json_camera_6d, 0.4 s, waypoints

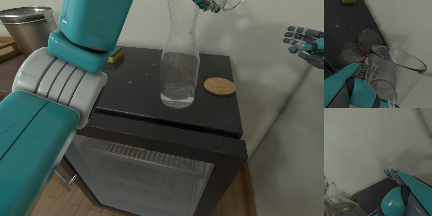R 218 -123 276, -87 -32 36, 48 -58 66, 63, tips 10 -25 70, 14 88 70, 2 88 71, -8 88 68, -21 83 54. L 96 -193 226, 95 -19 26, 21 -23 -95, 63, tips 9 7 81, 13 -73 80, 2 -71 83, -8 -69 81, -18 -64 70. Camera 1165, 0 -75 -66
{"right": {"position": [0.218, -0.123, 0.276], "rotation": [0.002, -0.752, -0.660, 0.484, -0.576, 0.658], "gripper": 0.063, "thumb": [0.010, -0.025, 0.070], "index": [0.014, 0.088, 0.070], "middle": [0.002, 0.088, 0.071], "ring": [-0.008, 0.088, 0.068], "little": [-0.021, 0.083, 0.054]}, "left": {"position": [0.096, -0.193, 0.226], "rotation": [-0.243, -0.953, 0.181, 0.208, -0.234, -0.950], "gripper": 0.063, "thumb": [0.009, 0.007, 0.081], "index": [0.013, -0.073, 0.080], "middle": [0.002, -0.071, 0.083], "ring": [-0.008, -0.069, 0.081], "little": [-0.018, -0.064, 0.070]}}

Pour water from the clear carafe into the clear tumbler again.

{"right": {"position": [0.218, -0.123, 0.276], "rotation": [-0.002, -0.757, -0.653, 0.484, -0.572, 0.662], "gripper": 0.063, "thumb": [0.010, -0.024, 0.070], "index": [0.014, 0.088, 0.070], "middle": [0.003, 0.088, 0.070], "ring": [-0.008, 0.088, 0.068], "little": [-0.021, 0.083, 0.054]}, "left": {"position": [0.097, -0.190, 0.226], "rotation": [-0.143, -0.990, -0.002, 0.317, -0.044, -0.947], "gripper": 0.053, "thumb": [0.008, -0.022, 0.082], "index": [0.013, -0.062, 0.083], "middle": [0.003, -0.055, 0.082], "ring": [-0.008, -0.062, 0.081], "little": [-0.018, -0.064, 0.071]}}
